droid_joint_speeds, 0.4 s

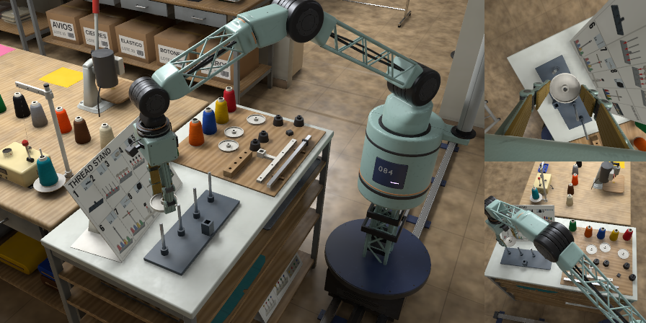R joints 31 54 57 -1 70 1, 890 -511 201, -2 0 -100, -52 -85 1, 82. Torso joints 145. Camera 1784 256 1155, -71 -40 -58, -48 88 0

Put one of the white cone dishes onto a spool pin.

[-0.08, 0.16, -0.25, 0.01, 0.08, -0.03, 0.59, 0.000]
